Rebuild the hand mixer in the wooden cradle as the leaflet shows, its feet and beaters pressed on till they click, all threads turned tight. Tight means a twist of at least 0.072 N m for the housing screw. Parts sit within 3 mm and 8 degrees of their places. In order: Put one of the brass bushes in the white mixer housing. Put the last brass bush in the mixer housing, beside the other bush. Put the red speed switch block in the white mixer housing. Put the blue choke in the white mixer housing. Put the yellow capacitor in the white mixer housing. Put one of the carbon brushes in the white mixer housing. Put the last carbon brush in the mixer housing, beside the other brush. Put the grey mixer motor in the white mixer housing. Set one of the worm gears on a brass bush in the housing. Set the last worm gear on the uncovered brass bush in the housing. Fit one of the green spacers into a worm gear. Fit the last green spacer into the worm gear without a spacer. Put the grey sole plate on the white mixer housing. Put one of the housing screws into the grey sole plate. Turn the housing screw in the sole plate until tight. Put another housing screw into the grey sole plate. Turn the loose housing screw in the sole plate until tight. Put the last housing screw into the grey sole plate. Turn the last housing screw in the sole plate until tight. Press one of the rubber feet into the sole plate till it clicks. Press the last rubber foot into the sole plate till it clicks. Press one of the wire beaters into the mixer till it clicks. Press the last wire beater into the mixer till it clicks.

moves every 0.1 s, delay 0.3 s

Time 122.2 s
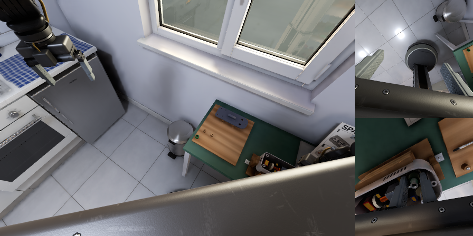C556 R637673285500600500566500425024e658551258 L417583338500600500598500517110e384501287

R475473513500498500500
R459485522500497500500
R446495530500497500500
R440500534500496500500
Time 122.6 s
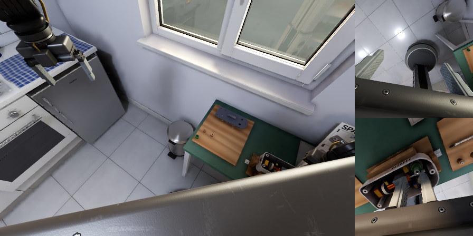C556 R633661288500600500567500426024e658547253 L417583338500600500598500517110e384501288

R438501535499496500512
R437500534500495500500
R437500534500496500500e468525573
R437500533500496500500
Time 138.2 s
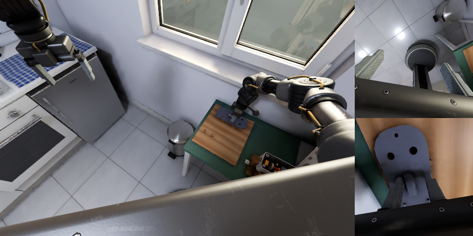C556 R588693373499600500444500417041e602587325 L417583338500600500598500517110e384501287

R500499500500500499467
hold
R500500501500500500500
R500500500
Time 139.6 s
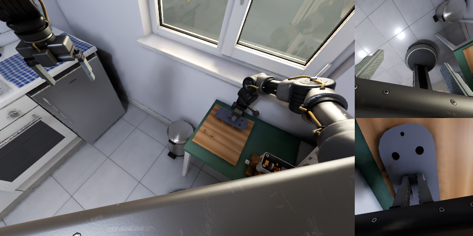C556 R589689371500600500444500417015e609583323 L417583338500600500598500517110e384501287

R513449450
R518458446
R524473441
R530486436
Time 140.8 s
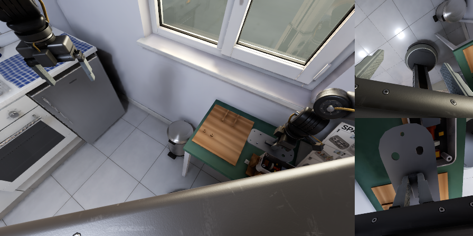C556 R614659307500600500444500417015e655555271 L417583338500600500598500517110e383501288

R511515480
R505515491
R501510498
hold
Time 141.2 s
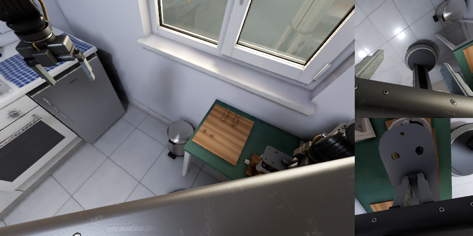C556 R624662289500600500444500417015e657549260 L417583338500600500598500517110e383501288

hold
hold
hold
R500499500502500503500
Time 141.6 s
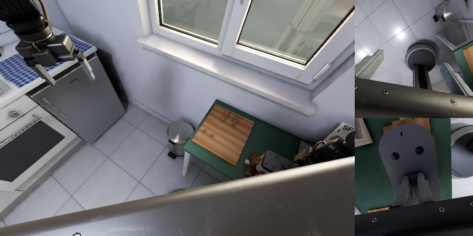C556 R625666287500600500444500417015e657550260 L417583338500600500598500517110e383501287

R501499500504500506500
R502498498507500510500
R502497498508499512500
R502496498508499510500
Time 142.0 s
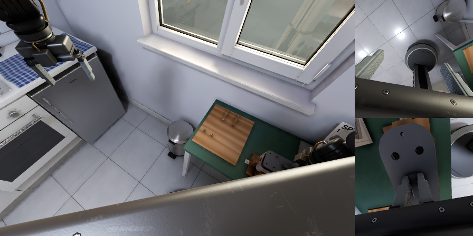C556 R625665287498600501444500417015e658549258 L417583338500600500598500517110e384501287

R502497499505500507500
R501500499503500504500
hold
R499501501
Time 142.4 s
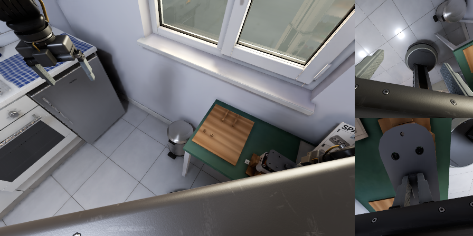C556 R625665287484598511445500417015e658544251 L417583338500600500598500517110e383501288

R498500501
R497500501
R497501501499500499500
R497503501497500495500
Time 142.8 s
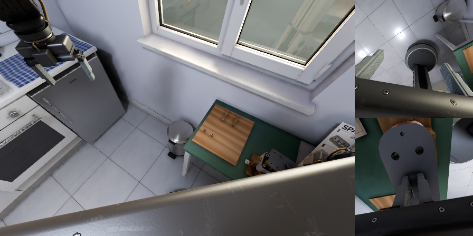C556 R626665287482598512445500417015e658544250 L417583338500600500598500517110e383501287

R498505501494500491500
R499506501493500490500
R500507501493500490500
R500506500495500492500
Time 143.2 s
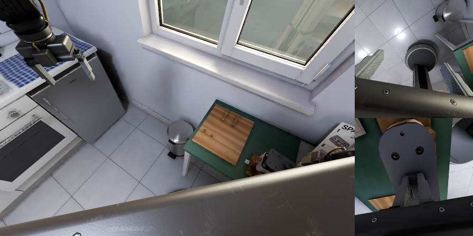C556 R625666288486598510445500417015e658546254 L417583338500600500598500517110e383501288

R500505500496500494500
R500503499
R500501500499500498500
hold
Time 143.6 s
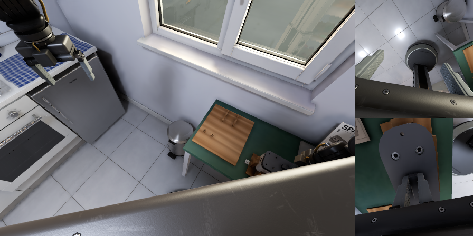C556 R625668288498600502445500417015e657551261 L417583338500600500598500517110e384501287

hold
hold
R500501499
R500503499
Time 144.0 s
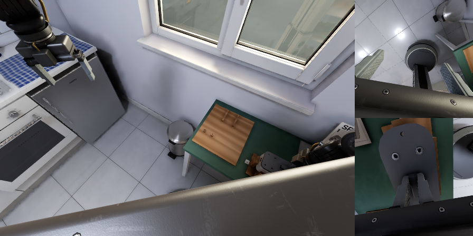C556 R625669288500600500445500417015e657552262 L417583338500600500598500517110e384501288

R500505499
R500504500
hold
hold
hold
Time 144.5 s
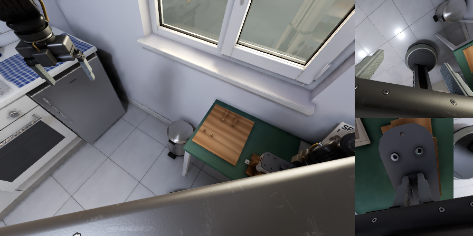C556 R625670287500600500445500417015e657553263 L417583338500600500598500517110e383501288

R500500500500500500510
R500500500500500500504
hold
R500492500
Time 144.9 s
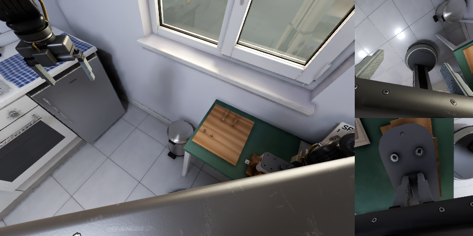C556 R625670287500600500445500417019e657553263 L417583338500600500598500517110e384501288

R500482500
R500469500
R500460499
R500464499
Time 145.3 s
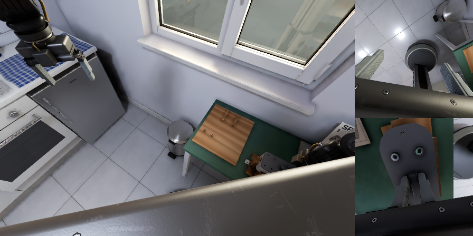C556 R625668287500600500445500417019e657551261 L417583338500600500598500517110e383501287

R500475500
R500488500
hold
hold
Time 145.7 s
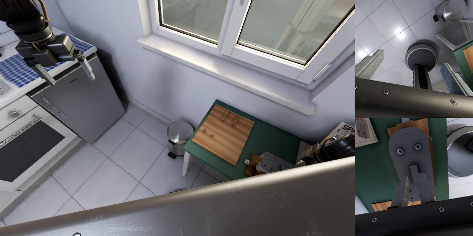C556 R625654288500600500445500417019e658545254 L417583338500600500598500517110e384501288

hold
hold
B498500497
B491500485
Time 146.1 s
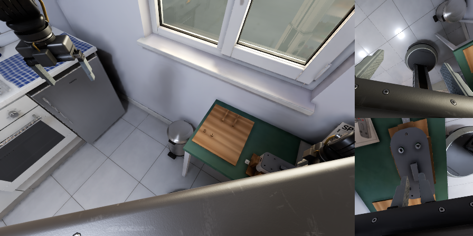C556 R625653287500600500444500417019e658544253 L417583338500600500598500517110e383501287

B481501467
R502500497e501502495 L503498498 B471501449
B464502437
R503500495 B460503431
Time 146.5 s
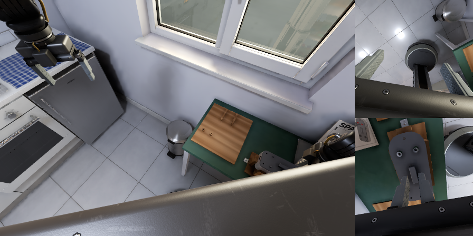C557 R625653287501600499445500417019e659544252 L417583338500600499598500517110e385501286

B459503429
B462502436
L496502502 B467502446
B476501460
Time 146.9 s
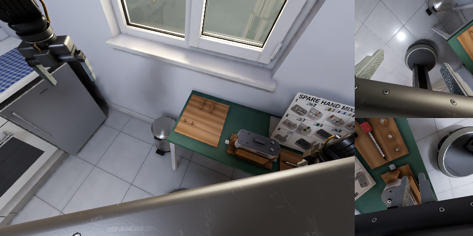C556 R625654287500600500445500417019e657546253 L417583339500600500598500517110e383502289

R498499502 B487501478
L498501502 B500500491
R498500505 B514500487
B530500473
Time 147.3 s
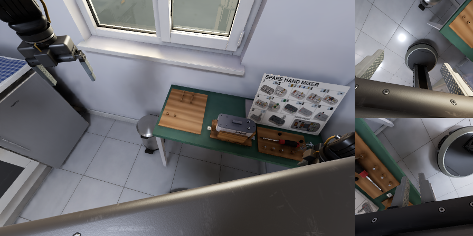C556 R625654288500600501444500417019e658546254 L417583339500600500598500517110e383502290

R499501504 B543499459
L502502506 B553498448
B560497440
B563497438
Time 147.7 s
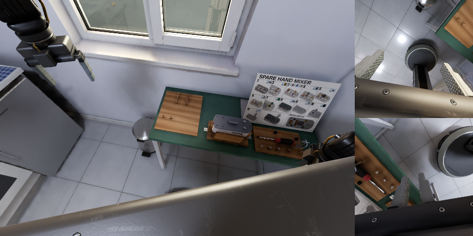C556 R625654288500600500445501417019e659546254 L417583339500600500598500517110e384502289

R502500499 B562497439
B557497445
B549498452
R499500499 B536499466
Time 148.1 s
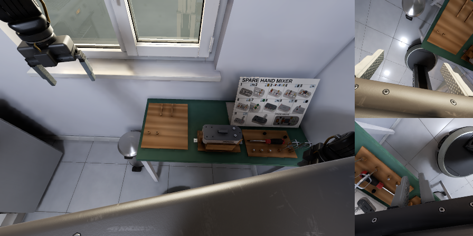C556 R625654287500600500445500417019e658546252 L417583338500600500598500517110e384502287

B522500479
R500499497 L500498494
R500498496 L499497493
hold
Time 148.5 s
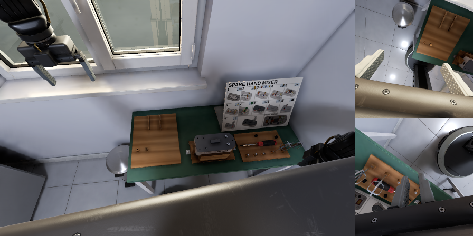C557 R625654286500600499445500417019e658546251 L417584338500600499598500517110e384501286

R499499499
hold
L500502504
hold
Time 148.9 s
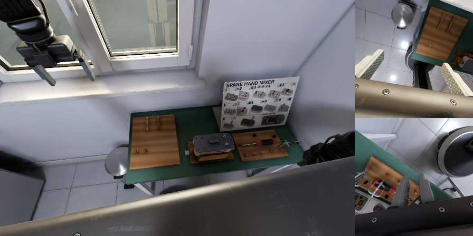C556 R625654288500600500444500417019e658546254 L417583339500600500598500517110e384502289

hold
hold
hold
hold
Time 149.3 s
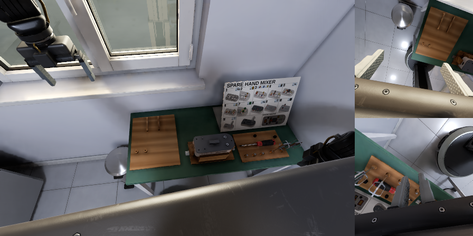C556 R625654287500600500445500417019e658546252 L417583338500600500598500517110e383502287

R497502504500496500503
R494505506500490500500
R488509511500480500500
R483512515500471500500
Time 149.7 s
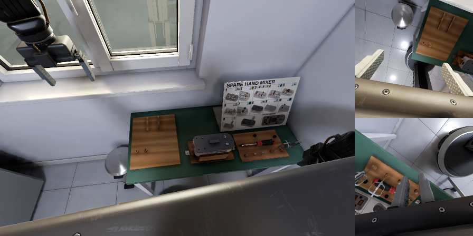C556 R625654288500600500446500416019e658546253 L417583338500600500598500517110e383502288

R479515520500464500500
R478516522500462500500
R477517522500461500500
R477517522500460500500
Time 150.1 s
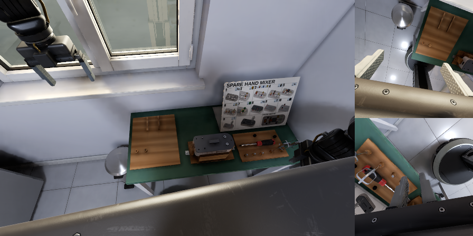C556 R619659293500600500478500402022e657551263 L417583338500600500598500517110e383502288

R477517521500460500500
R477517521500460500500
R477516521500461500500
R477517522500461500500e483517533
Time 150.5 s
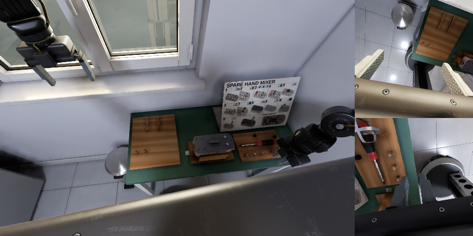C556 R610665302500600500532500405022e653560277 L417583338500600500598500517110e383502288

R477516521500462500500e482515532
R479517520501463500500
R483520516501471500500
R488523511500480500500
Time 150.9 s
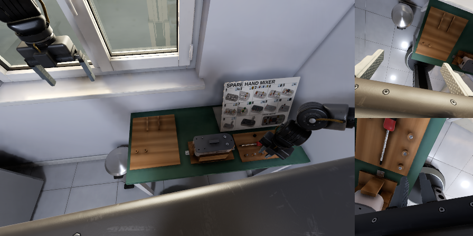C556 R601672310500600499576500435022e647567290 L417583338500600500598500517110e383502288

R494521505500489500500
R497516502
R500509500
hold
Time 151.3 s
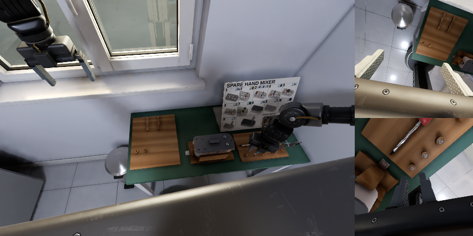C556 R596681315500600499592500461022e641573297 L417583338500600500598500517110e383502288

hold
hold
R500505499
R499512499
R498521499
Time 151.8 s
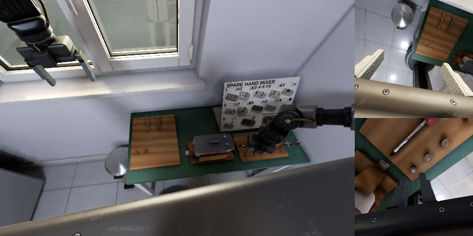C556 R595683316500600500592500462022e640574297 L417583338500600500598500517110e383502288

R498526500
R499523500
R500515500
R500507500
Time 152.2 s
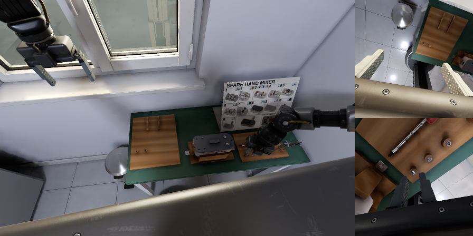C556 R595689315500600500592500462022e638579298 L417583338500600500598500517110e383502288

hold
hold
R500500500500499500478
hold
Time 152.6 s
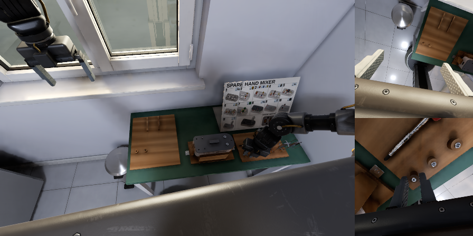C556 R595694315500600500592500462022e637581299 L417583338500600500598500517110e383502288

hold
hold
hold
hold
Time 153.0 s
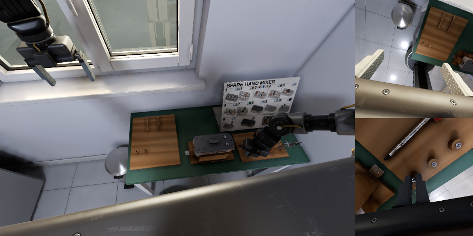C556 R595694315500600500593500463008e637581299 L417583338500600500598500517110e383502288

R500494500
R500487500
R500474500
R500463500
R500453500e512473496
R500447500e512471495
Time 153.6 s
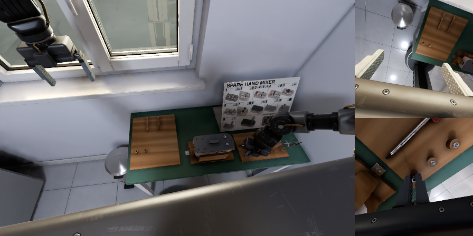C556 R595689315500600500593500462008e638578298 L417583338500600500598500517110e383502288

R498447500500495500500e510473495
R496449502500488500500e507476497
R492464503499476500500
R488478505499464499500
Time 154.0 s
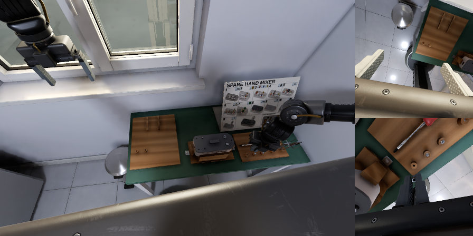C556 R595670316500600501593501464008e643568295 L417583338500600500598500517110e383502288

R484491507499453499500
R482497508500447500500
R481500508500443500500
R481500508500444500500e486502519
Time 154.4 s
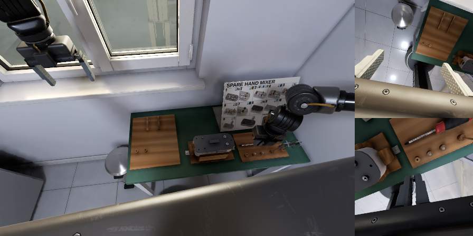C556 R591659317500600500600500507008e642564299 L417583338500600500598500517110e383502288

R481500508500444500500e484501520
R481499508500443500500e485502518
R481500508500443500500e485503517
R481500508500443500500e484502517
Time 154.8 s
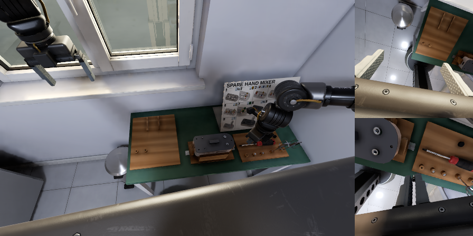C556 R583659321500600500567500575008e636565306 L417583338500600500598500517110e383502288

R481500508500443500500e484501517
R482500507500445500500e485502515
R483500507500448500500e485502514
R486500506500455500500e487500512
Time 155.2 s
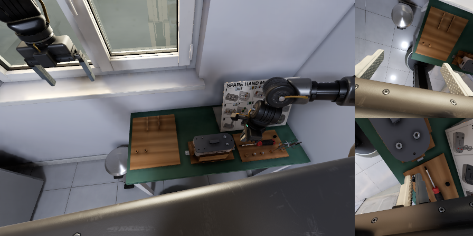C556 R576659324500600500496500600008e630566312 L417583338500600500598500517110e383502288

R489505505500466500500
R492511504500475500500
R496515502500486500500
R499514500
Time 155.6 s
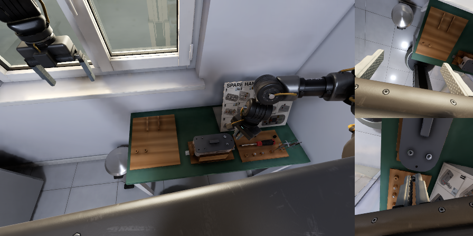C556 R570660326500600500439500579008e625567317 L417583338500600500598500517110e384502288

R500509499500499500500
hold
hold
hold
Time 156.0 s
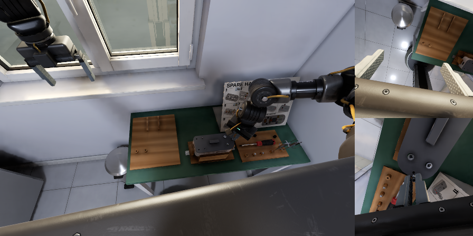C556 R569665326500600500429500571008e623570318 L417583338500600500598500517110e383502288

R500501500
R500502500
R500504500
R500505500
R500506500
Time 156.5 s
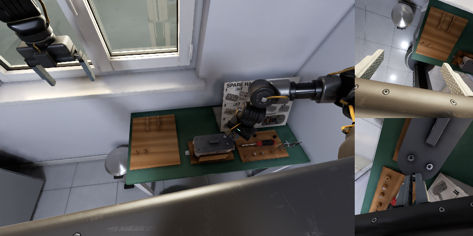C556 R569665327500600500429500571008e623570318 L417583338500600500598500517110e383502288

R500505500
R500505500
R500504500
R500505500
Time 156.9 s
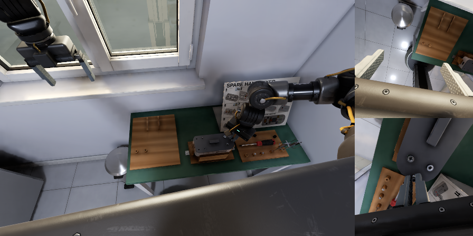C556 R569668327500600500429500571008e623572318 L417583338500600500598500517110e383502288

R500505500
R500505500
R500505499
R500504499
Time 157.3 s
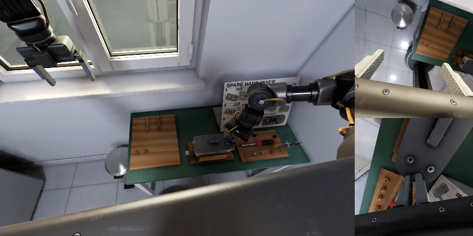C556 R569670327500600500429500571008e623573318 L417583338500600500598500517110e383502288

hold
R500500500
hold
hold
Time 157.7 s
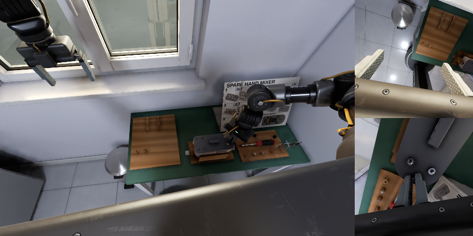C556 R569671327500600500429500571008e622574318 L417583338500600500598500517110e384502288

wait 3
R500500500500521500500
R500500500500542500500
R500500500500557500500
R500500500500560500500
R500500500500562500500
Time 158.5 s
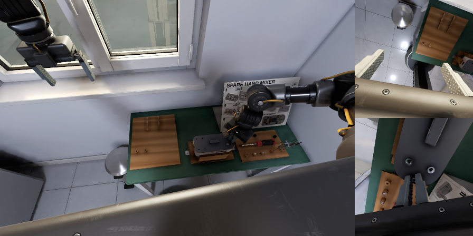C556 R569671327500600500450500587008e623574317 L417583338500600500598500517110e383502288

R500500500500563500500e502502498
R500500500500562500500
R500500500500562500500
R500500500500562500500
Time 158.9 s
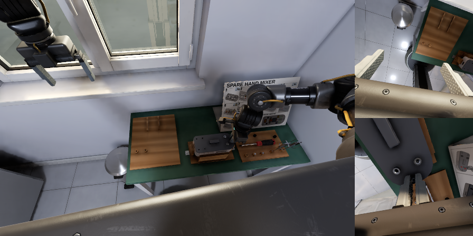C556 R569671327500600500530500595008e623576316 L417583338500600500598500517110e383502288

R500500500500562500500
R500500500500562500500e501501499
R500500499500562500500
R500500499500561500500
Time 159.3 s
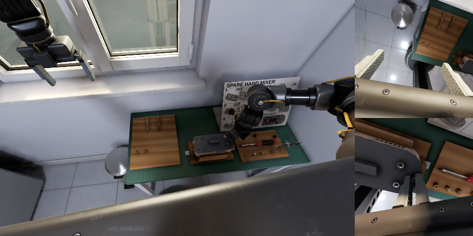C556 R569671327500600500591500541008e624578315 L417583338500600500598500517110e383502288

R500500499500562500500
R500500500500562500500
R500500500500563500500
R500500500500562500500e499497502
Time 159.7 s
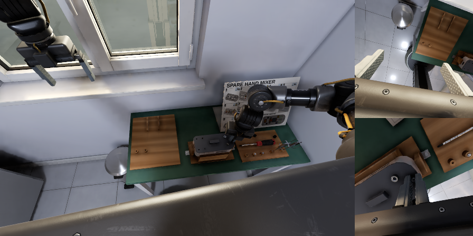C556 R569671327500600500592500460008e624579314 L417583338500600500598500517110e383502288

R500500500500562500500e498494504
R500500500500563500500
R500500500500563500500
R500500500500561500500
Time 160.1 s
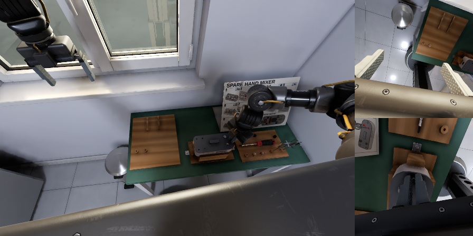C556 R569671327500600500531500405008e624579315 L417583338500600500598500517110e383502288

R500500500500562500500e500502499
R499500500500562500500e499496503
R500500500500562500500e499494504
R500500500500562501500
